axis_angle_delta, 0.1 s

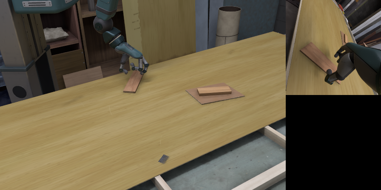R 400 -93 69, -1 -13 -99, 99 -12 0, 33, tips 16 14 111, 15 80 112, 6 44 74. Camera 564 -1150 602, -11 85 -51, 99 10 -4

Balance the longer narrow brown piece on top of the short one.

position: 0.0 0.0 -0.1; rotation: -0.56 0.09 -0.83 0.1; gripper: 3.5; thumb: 0.0 -0.1 -0.1; index: 0.0 0.1 0.0; middle: 0.0 0.0 0.0
